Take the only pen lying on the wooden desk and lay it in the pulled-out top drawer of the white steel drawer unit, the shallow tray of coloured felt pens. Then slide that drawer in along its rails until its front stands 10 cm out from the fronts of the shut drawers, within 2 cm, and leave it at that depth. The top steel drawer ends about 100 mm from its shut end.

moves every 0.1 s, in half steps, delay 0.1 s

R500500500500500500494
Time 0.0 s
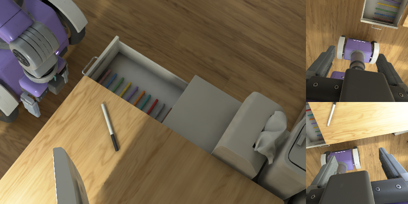C566 R461761367500600500447500416094e404689414 L493760464500600500447500415094e457674524

R506510503498504498500 L502500504
R519524510496510496483 L507500511
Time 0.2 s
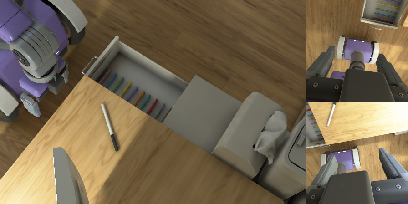C566 R461761367500600500446500416094e404689414 L493760465500600500447500416094e457674524

R534542517491518495500 L512500519
R547558523489526491472 L514500523
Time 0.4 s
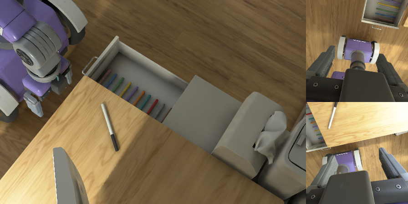C566 R463764368502600498442499418088e405689415 L494760466500600500447500415094e457674525

R553568527487532489500 L517500524
R555572527487532489488 L519500526
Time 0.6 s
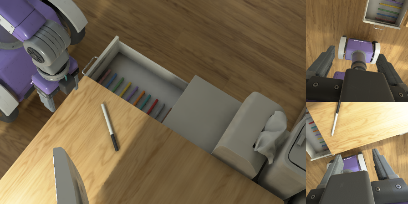C566 R469771371505600493434498425066e407689416 L496760468500600500446500416094e457674526

R555572527485532489500 L519500528
R555572527485532487491 L519500528
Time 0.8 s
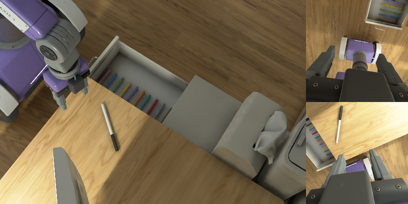C566 R474779373507599487425497434055e411690417 L498760471500600500447500415094e457674528

R553570525487532487500 L517500526
R550566521489530489495 L515500525
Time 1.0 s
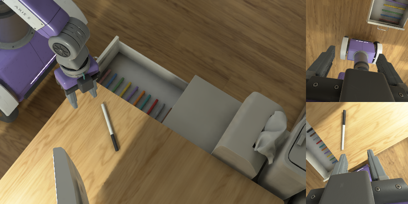C566 R480787376509598481418497443046e417692420 L500760474500600500447500415094e457674530

R548564517489528491500 L514500523
R543562512487526491500 L512500519
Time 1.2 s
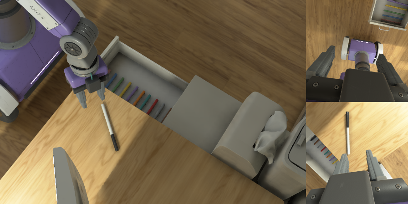C566 R485794378511597476412498453041e423695423 L501760477500600500446500416094e457674531

R537554506489520493500 L507500513
R528542501493516495500 L503500506
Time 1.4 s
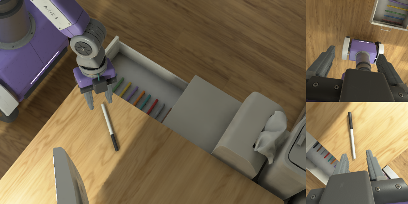C566 R490800380511595471408498461041e430699426 L502760479500600500447500415094e457674532

R516526498496510496500
R506512499
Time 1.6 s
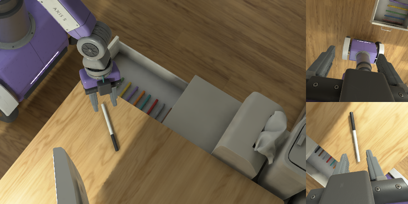C566 R493804380511594468406499466041e435703428 L502760479500600500447500416094e457674533

L500500500
hold
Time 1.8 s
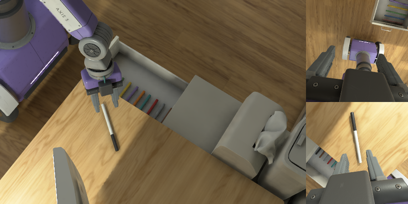C566 R493805380511594468406500467041e436704429 L502760479500600500447500415094e457674533

R500500500500500500496
R503510490
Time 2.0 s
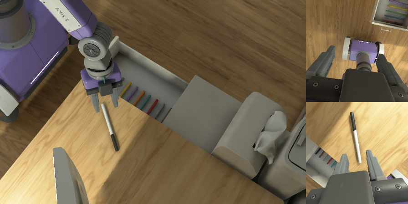C566 R493805380511594468406500467041e436704429 L502760479500600500447500415094e457674533

R507526473500500500493
R509538465
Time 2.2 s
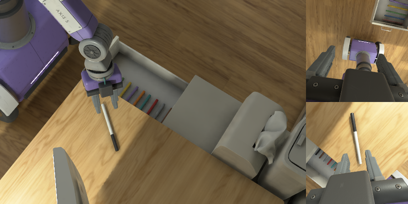C566 R493807378511594467406499467034e436704429 L502760479500600500447500415094e458674533

R509538469500500498497
R508532477
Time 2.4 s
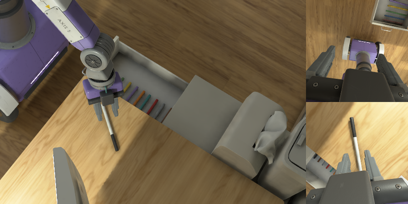C566 R494811374511594468406500467031e438709426 L502760479500600500447500415094e457674533

R506526481500500500497
R505526485
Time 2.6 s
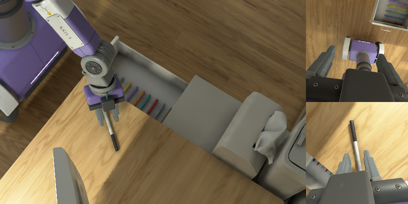C566 R495814372511594468406500467028e438712424 L502760479500600500447500415094e457674533

R503528488
R503520492
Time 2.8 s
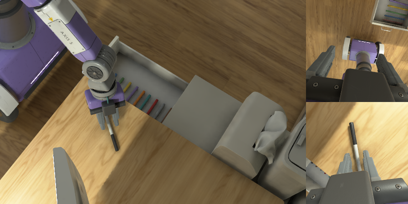C566 R495817371511594468406500467028e439716423 L502760479500600500447500415094e457674533

R502508496
hold
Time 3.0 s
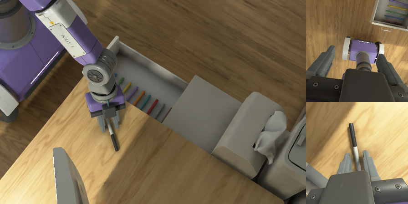C566 R496819370511594468406500467028e440718422 L502760479500600500447500415094e457674533

R500500502500500500472
hold
R500500500
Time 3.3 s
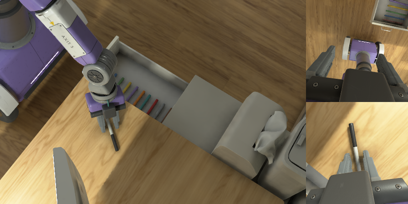C566 R496819370511594468406500467028e440718422 L502760479500600500447500415094e457674533

hold
hold
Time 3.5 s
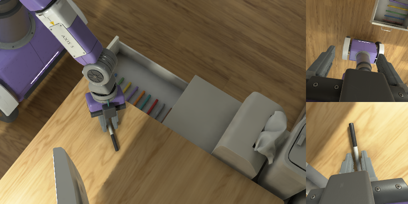C566 R496819370511594468406500467014e440718422 L502760479500600500447500415094e457674533

hold
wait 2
R497476508
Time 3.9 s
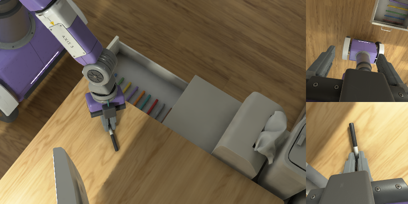C566 R496819370511594468406500467009e440718422 L502760479500600500447500415094e457674533

R496452520500498498500
R506440542502492498500
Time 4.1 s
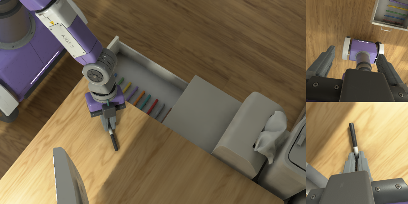C566 R496817370511594468406500467009e439716423 L502760479500600500447500415094e457674533

R518448562502484500500
R536470581502472498500
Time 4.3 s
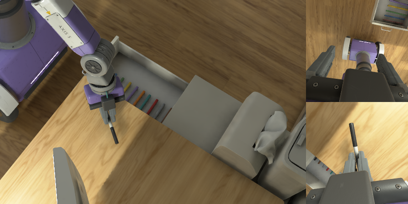C566 R496811374513594468406501465009e438710425 L502760479500600500447500415094e458674533

R550494594504462498500
R556504599504458496500
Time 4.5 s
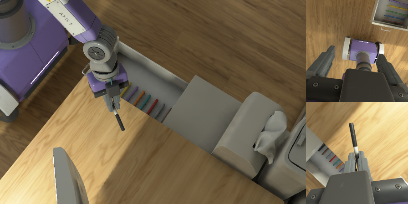C566 R499807383517594470410502456009e437706428 L502760479500600500447500415094e458674533

R556506599504458496500
R556508601504458496500
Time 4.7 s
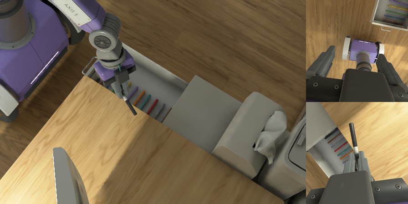C566 R505807393522594474418504442009e438705431 L502760479500600500447500415094e458674533

R556514599504458496500
R551528591504464496500
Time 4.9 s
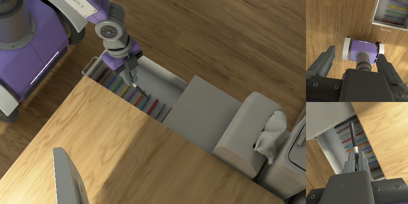C566 R511808404527594479428505431009e439706433 L502760479500600500447500415094e457674533

R546548580504472496500
R536570561502482498500
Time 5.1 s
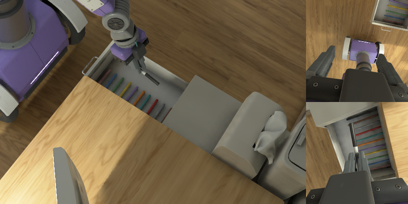C566 R517811414531594485439507421009e442708435 L502760479500600500447500415094e457674533

R524584542502490498500
R517592530
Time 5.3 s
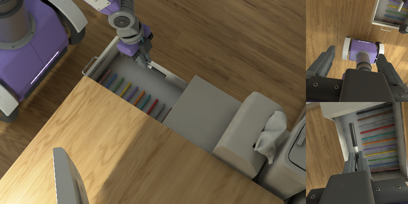C566 R521818421532594488445508417009e445714437 L502760479500600500447500415094e457674533

R514590521500498500500
R512572515
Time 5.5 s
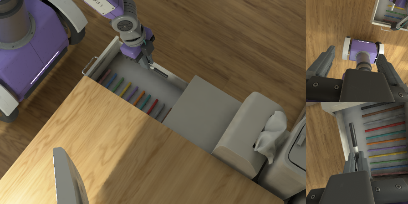C566 R523828424533594489446509416009e449721438 L502760479500600500447500415094e457674533

R507550509
R503526506
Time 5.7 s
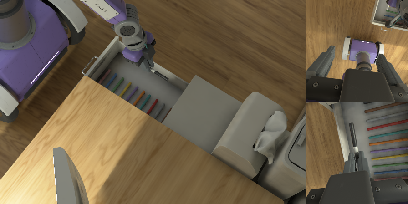C566 R524836426533594489447508416009e452728440 L502760479500600500447500415094e457674533

hold
hold
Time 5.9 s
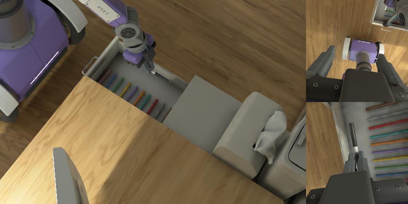C566 R524839427533594489447508416009e453731440 L502760479500600500447500415094e457674533

hold
R508522497
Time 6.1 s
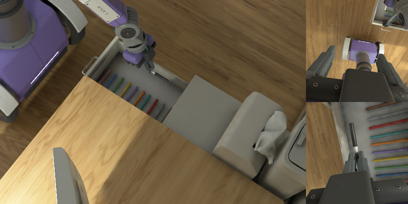C566 R524839427533594489447509416009e453731441 L502760479500600500447500415094e457674533

R516544494
R519558492
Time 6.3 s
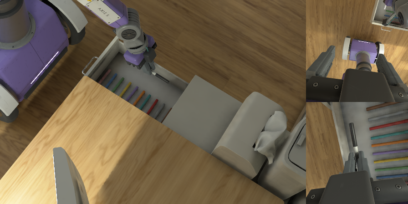C566 R525842427533594489447509416009e453733440 L502760479500600500447500415094e457674533

R519554492
R516544494
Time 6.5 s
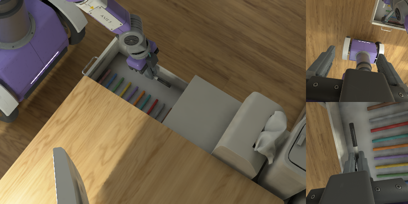C566 R528849426533594489447508416009e454740440 L502760479500600500447500415094e457674533

R512532497500500498500
R510526497
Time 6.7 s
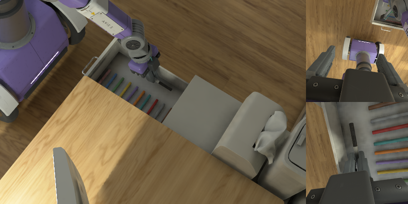C566 R529853425533594489447509416009e454747440 L502760479500600500447500415094e457674533

R510524497
R510524497
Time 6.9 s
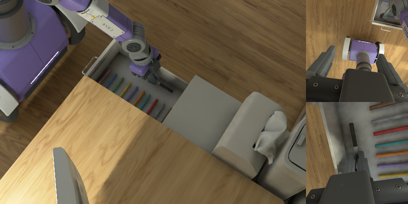C566 R530856425533594489447509416009e454751440 L502760479500600500447500415094e457674533

R508522497500500500510
R504514498500500500505
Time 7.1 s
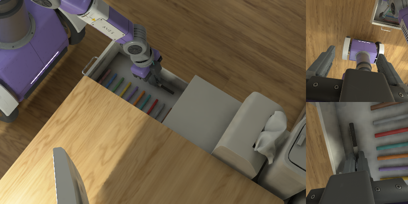C566 R531858425533594489447509416009e454755440 L502760479500600500447500415094e457674533

hold
hold
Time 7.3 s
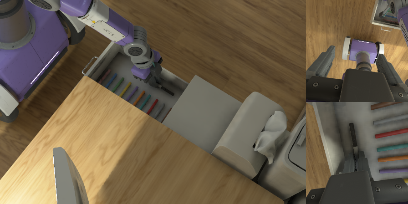C566 R531859424533594489447509416018e453758440 L502760479500600500447500415094e457674533

hold
hold
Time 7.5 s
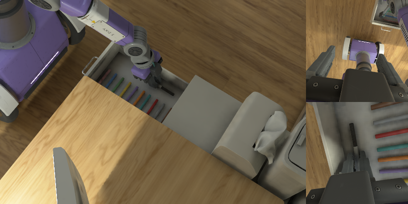C566 R531859424533594489447509416014e453758440 L502760479500600500447500415094e457674533

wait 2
R494482503
R486460505
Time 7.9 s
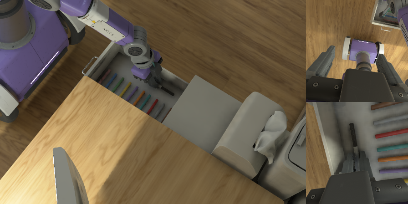C566 R531859425533594489447509416014e453758440 L502760479500600500447500415094e457674533

R480440506
R473430509
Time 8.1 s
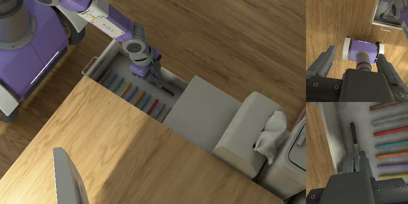C566 R530854425533594489447509416014e454752440 L502760479500600500447500415094e457674533

R463418512
R451414517
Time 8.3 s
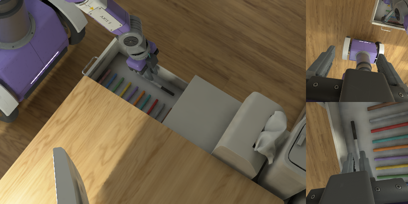C566 R526846426534593489447509416014e454741440 L502760479500600500447500415094e458674533

R432432521498500502500
R412458527498500504500
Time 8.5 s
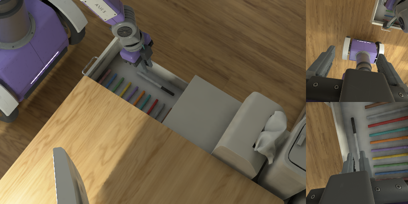C566 R521837428534593488447509416014e452728441 L502760479500600500447500415094e458674533

R400484530497500506500
R397498530497500506500
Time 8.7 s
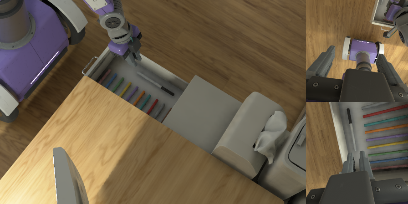C566 R511833431533594488447507416014e450718445 L502760479500600500447500415094e458674533

R395506531497500506500
R396506528497500506500
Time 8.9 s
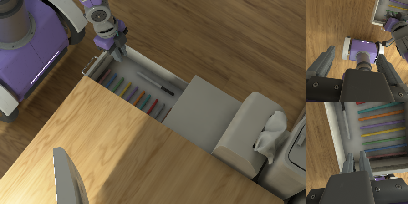C566 R499833434531594486447505416014e449712451 L502760479500600500447500415094e458674533

R398508528497500506500
R406514525496500504500e499494568
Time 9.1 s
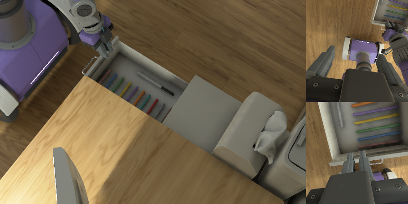C566 R488834437529595485447503415014e448709458 L502760479500600500447500415094e458674533

R433536517496500504500e514528555
R466556505e523550534
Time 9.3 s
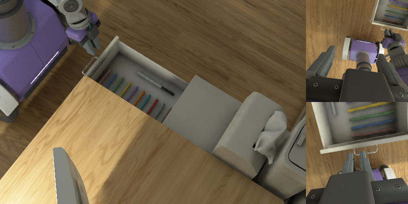C566 R479836440528595484447501415014e448708465 L502760479500600500447500415094e458674533

R492558497e525558510
R504548496e518546500
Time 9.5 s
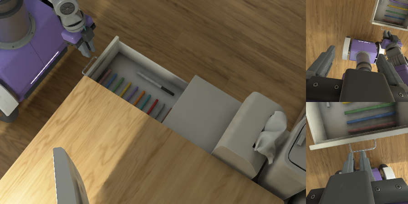C566 R477842440527595483447500415014e450713469 L502760479500600500447500415094e458674533

R506526497e510526499
R502510500
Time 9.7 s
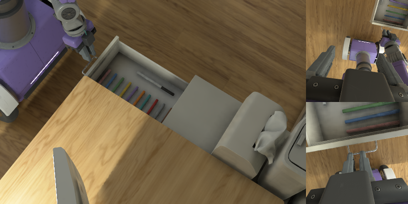C566 R477847439527595484447500415014e452718469 L502760479500600500447500415094e457674533

hold
hold
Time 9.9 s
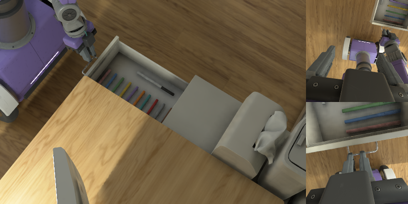C566 R477847439527595484447500415014e453720469 L502760479500600500447500415094e457674533

R509500493
R521500486
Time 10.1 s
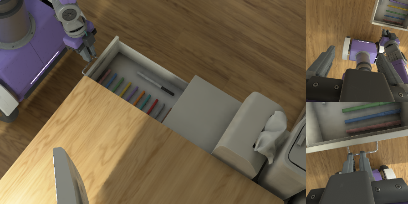C566 R477847439527595484447500415014e453720469 L502760479500600500447500415094e457674533

R524500483
R526498483
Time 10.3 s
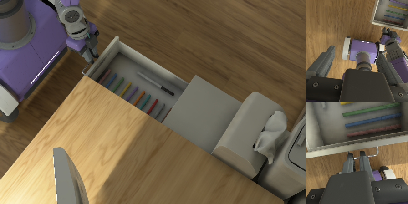C566 R480847437527595484447500415014e453720467 L502760479500600500447500415094e457674533

R534498479
R547498469500500500500
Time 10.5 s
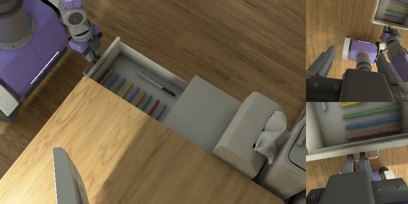C566 R482847436526595484447500415014e453720465 L502760479500600500447500415094e457674533

R553498465
R557498464
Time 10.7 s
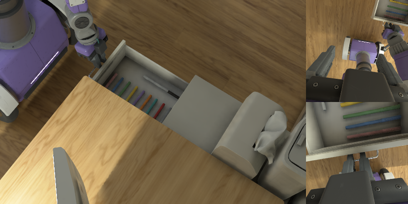C566 R488847433526595484447500415014e453720460 L502760479500600500447500415094e457674533

R557498464
R559498464
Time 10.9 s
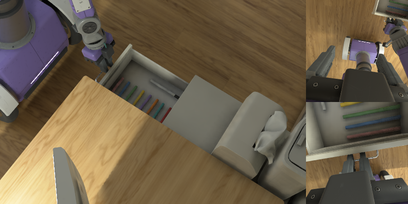C566 R493847429525595484447500415014e453722454 L502760479500600500447500415094e457674533

R559498462
R559498464
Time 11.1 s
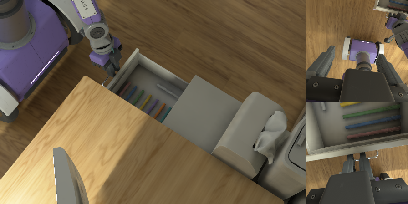C566 R499847425525595484447500415014e453724449 L502760479500600500447500415094e457674533

R557498464
R557498464
